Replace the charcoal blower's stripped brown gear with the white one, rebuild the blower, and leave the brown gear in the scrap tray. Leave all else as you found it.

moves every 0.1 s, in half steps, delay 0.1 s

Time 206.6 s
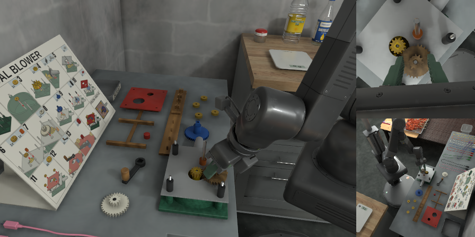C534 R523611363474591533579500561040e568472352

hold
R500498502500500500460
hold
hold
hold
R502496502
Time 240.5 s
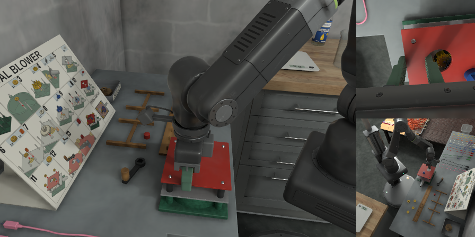C534 R506607351500600500513500599031e562474355

R502508502
hold
hold
R502500502500500500519
hold
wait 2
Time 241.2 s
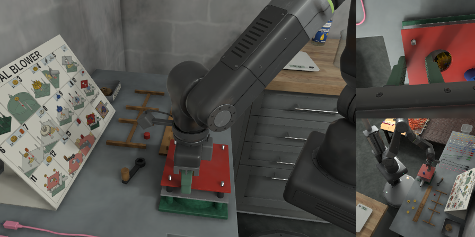C534 R506609351500600500513500599031e560475355

hold
hold
R502494500
R502474502500498502500
R501450508500494502500
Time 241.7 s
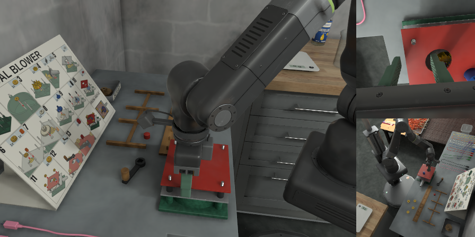C534 R506608351500600500513500599050e561475355

R508432533500486500500
R510428561500478498500
R515452591500472500500
R516482609500468500500
R518498619500464500500
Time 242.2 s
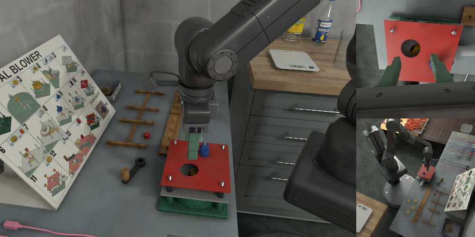C534 R509594366499600500494500600050e573468364

R518500621500462500500
R518500621502460500500
R518500621502456500500
R518500621502456500500
R518500621502456500500
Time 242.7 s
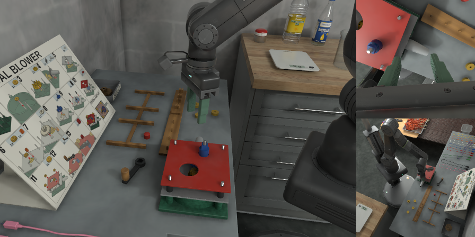C534 R514593398499600499458501591050e574467376

R518500619502456500500
R518502619502456500500
R518502621502456500500
R518506619502458500500
R516530605502462500500
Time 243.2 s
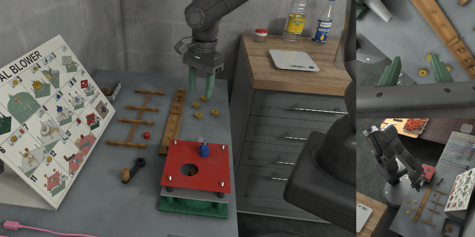C534 R519594430500600499425500566050e571469389

R513562587502464500500
R507590554502468500500
R504604522502472502500
R502592502502478502500
R502566498502486500500
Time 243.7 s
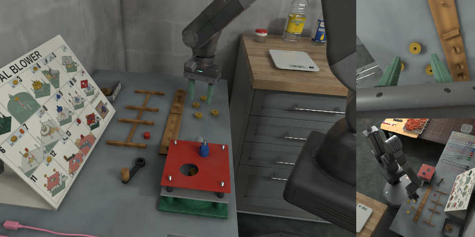C534 R521614446500600499409500541050e559479405

R502534498
R502512500500498502500
R502500500
R502498500500500500500
hold
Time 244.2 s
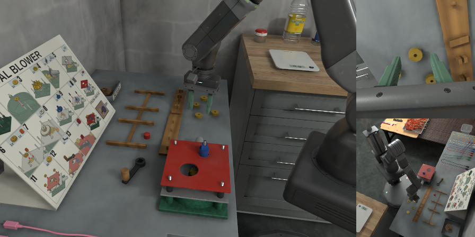C534 R521620446499600500407499537050e553484408

R500502498500500500489
R500514498500498500500
R500526498500496500500
R502526498
R502520498
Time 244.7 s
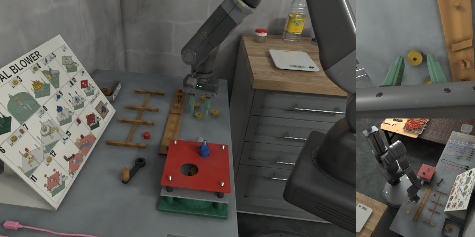C534 R521624446500600500406500535039e551486409

hold
R502502500
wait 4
R502498498
hold
hold
hold
R502498498500500500461
hold
hold
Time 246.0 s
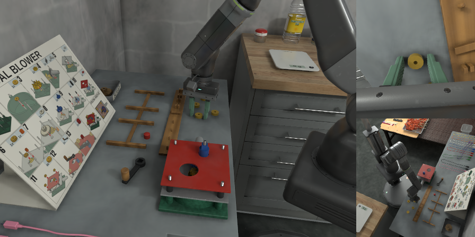C534 R521626445500600500406500535039e550487410

hold
hold
hold
R502484500500498500500
R502456500500494500500
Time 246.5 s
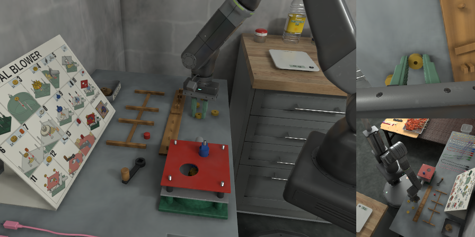C534 R521626445500600500406500535024e550487410

R500424500500488500500
R502398500500482500500
R503388491500476500500
R502388477500472500500
R502410449500470500500
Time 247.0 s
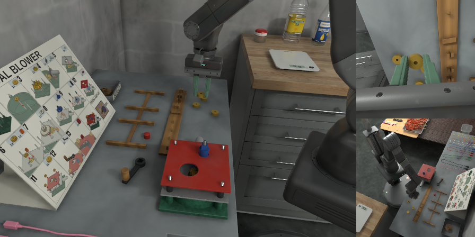C534 R521602444500600500402500519024e563476402

R504444414500468500500
R508476391500466500500
R509492383500464500500
R509498383498462500500
R507500383498462500500
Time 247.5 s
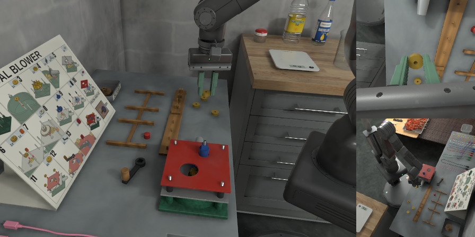C534 R522592419500600501401500488024e577467386

R506500381498464500500
R508500381498464500500
R508502381498464500500
R506502381498464500500
R507502383498466500500
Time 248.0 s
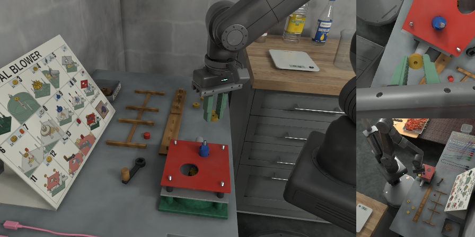C534 R524592387500600501411500455024e584464374

R507500383498468500500
R507500383498472498500
R507500385498476498500
R506504402498480500500
R504510428498486500500
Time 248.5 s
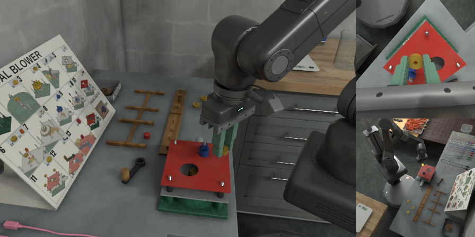C534 R525592356500600501426500433024e586464365

R501510457498492500500
R501506482
hold
hold
hold
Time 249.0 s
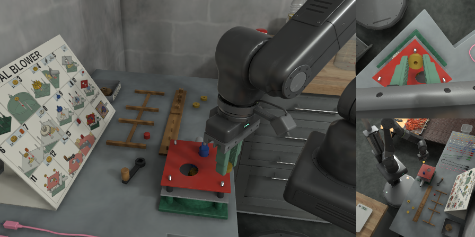C534 R525593348500600500430500429024e585465361

hold
hold
R498500502
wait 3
R503518504
R505536503
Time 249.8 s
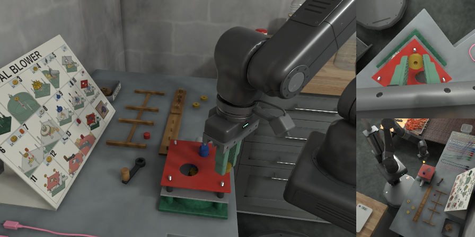C534 R525594348500600500430500429024e585465361

R502542502
R502538500
R502530502
R502520502
R500510502
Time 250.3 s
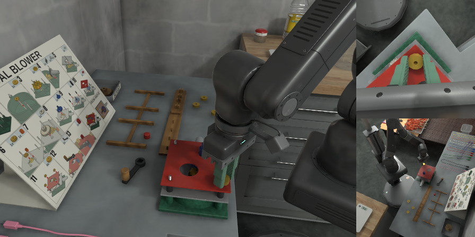C534 R525603348500600500430500429024e576468357

hold
hold
R500504500500548500500
R500504500500598500500
R500504500500616500500
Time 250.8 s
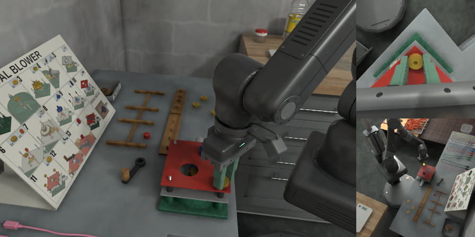C534 R525604348500600500421500439024e576468356

R500504500500618500500
R500504500500618500500
R498504502500618500500
R498504502500618500500
R498504502500618500500
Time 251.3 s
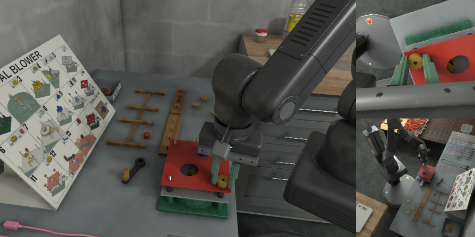C534 R525604348500600500409500541024e575469356

R500504502500618500500
R500504502500618500500
R500504502500618500500
R500504502500618500500
R500504502500618500500
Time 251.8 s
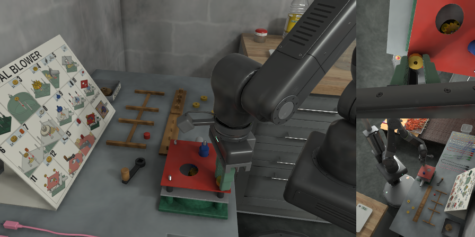C534 R525604348500600500495500600024e575469356

R500504502500620500500
R500504502500620500500
R500504502500618500500
R502504502500618500500
R502504502500618500500
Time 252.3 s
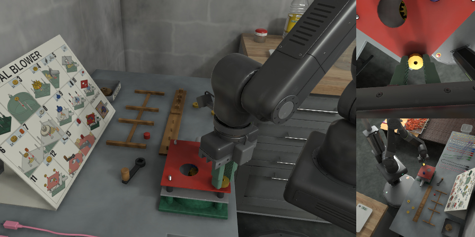C534 R525604349500600500586500550024e575469356

R502504502500618500500
R502504502500618500500
R502504502500618500500
R502504502500610500500
R502504502500570500500
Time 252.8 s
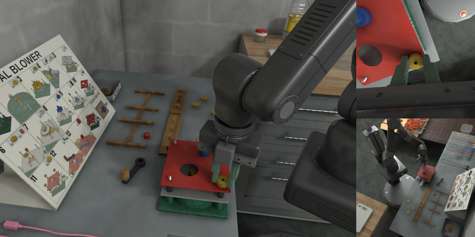C534 R525604349500600500585500447024e575468356

R500504502500528500500
hold
hold
R500504502500500500511
hold
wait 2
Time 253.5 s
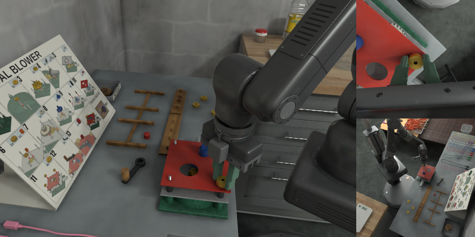C534 R525605349500600500564500423024e575468356

hold
hold
R502498502500492500500
R500498500500452500500
R500498500500412500500
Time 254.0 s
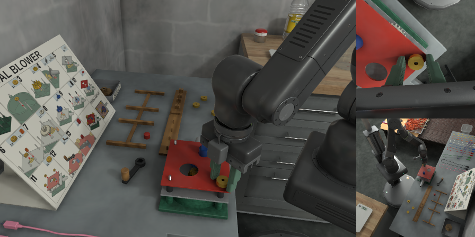C534 R525605349500600500566500424035e575469356

R500500500500392500500
R500500500500388500500
R500498500500386500500
R502498502500386500500
R502500502500388500500
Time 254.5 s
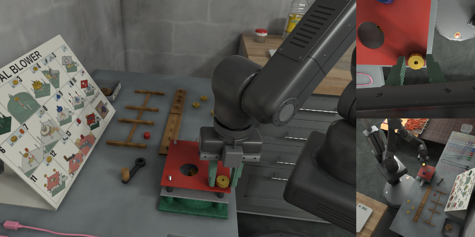C534 R525605348500600500600500510035e575469356

R502500502500388500500
R500498502500388500500
R500498502500388500500
R500500502500388498500
R502500502500386498500
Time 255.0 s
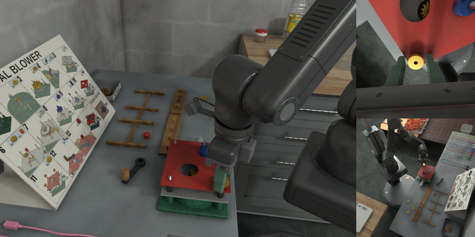C534 R525605348499600500541500591035e575469356

R502498502500386500500
R502498502500388500500
R500500502500388500500
R500500500500388500500
R502498500500388500500
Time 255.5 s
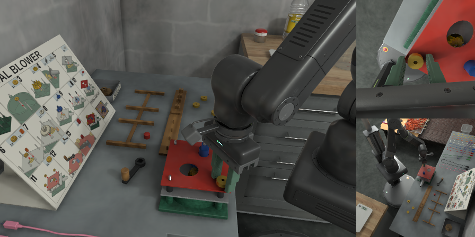C534 R525605349500600500440500580035e575469356

R502498502500386500500
R500498502500386500500
R500500502500388500500
R502500502500388500500
R502500502500388500500
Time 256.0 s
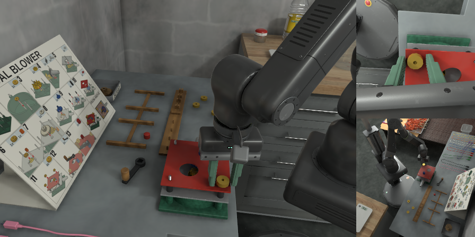C534 R525605348500600500401500487035e575469356

R500498502500388500500
R500498502500388500500
R500498502500386500500
R502498502500394500500
R502500502500434500500
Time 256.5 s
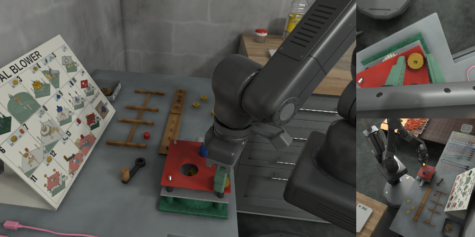C534 R525605349500600501462500407035e575469356

hold
hold
R500498500498500500500
hold
hold
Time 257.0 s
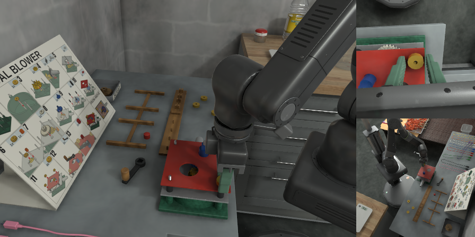C534 R525605348500600500491500400035e575469356

R502500502500500500465
hold
hold
hold
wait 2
R500498502500508500500
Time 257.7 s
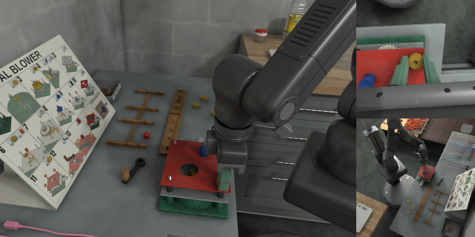C534 R525605348500600500491500400024e575469356

R500498500500548500500
R500498500500590500500
R500498500500608500500
R500498500500612500500
R500498500500614500500
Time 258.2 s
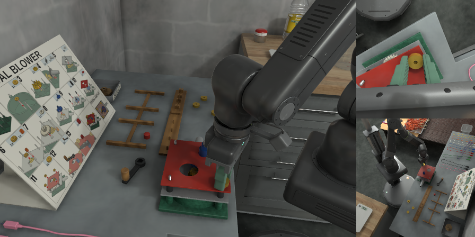C534 R525605349500600500440500420024e575469356

R500498500500614500500
R500498500500614500500
R500498500500614500500
R500498500500612500500
R500498500500612500500
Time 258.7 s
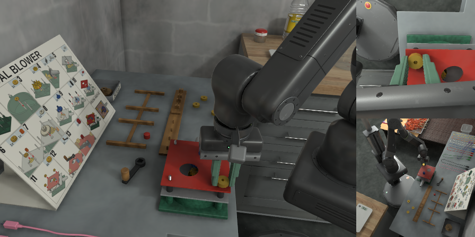C534 R525605349500600500401500513024e575469356

R500498500500614500500
R500498500500614502500
R500498500500614502500
R500498500500614500500
R500498500500612500500
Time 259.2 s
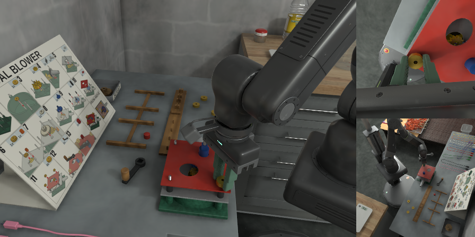C534 R525605349500600500463500593024e575469356

R500498500500612502500
R498498500500612502500
R498498500500614500500
R500498500500614500500
R500498500500612500500
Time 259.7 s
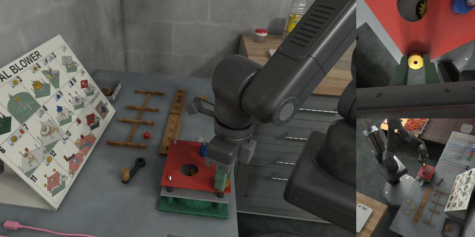C534 R525605348500600500563500578024e575469356

R500498500500612500500
R500498500500612502500
R500498500500612500500
R500498500500614500500
R500498500500614502500
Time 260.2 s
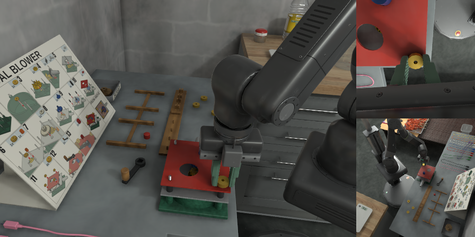C534 R525605348500600500599500484024e575469356

R500498500500604500500
R500498500500566500500
hold
hold
hold
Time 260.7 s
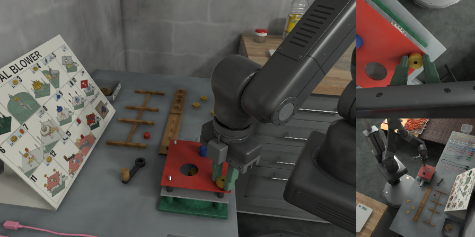C534 R525605348500600500564500423024e575469356

R500498500500500500511
hold
hold
hold
hold
hold
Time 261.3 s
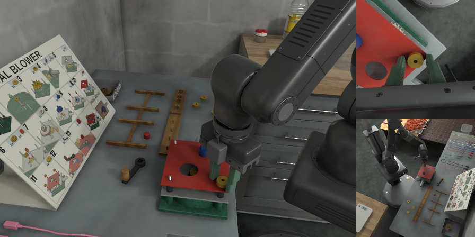C534 R525605348500600500564500423035e575469356

R502500502500474500500
R502500502500430500500
R502500502500398500500
R502500502500388500500
R500498502500388500500
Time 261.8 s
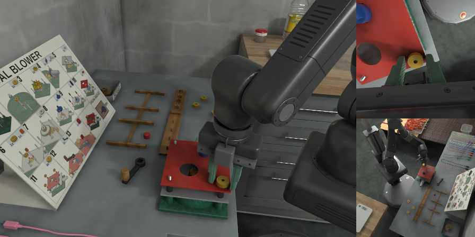C534 R525605348500600500595500468035e575469356

R500498502500388500500
R500498502500386500500
R502500502500386500500
R502500502500388500500
R502500502500388498500
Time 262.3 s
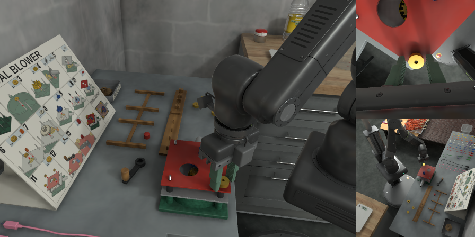C534 R525605348499600500574500567035e575469356

R500498502500388498500
R500498502500388500500
R502498502500386500500
R502500502500386500500
R500500502500388500500
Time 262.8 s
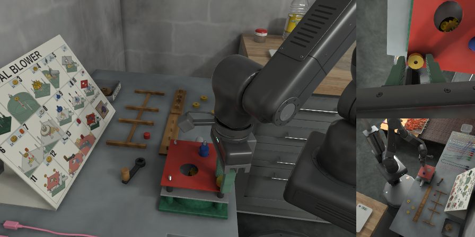C534 R525605348500600500478500598035e575469356

R500500502500388500500
R502498502500388500500
R502498500500388500500
R500500500500386500500
R500500502500386500500
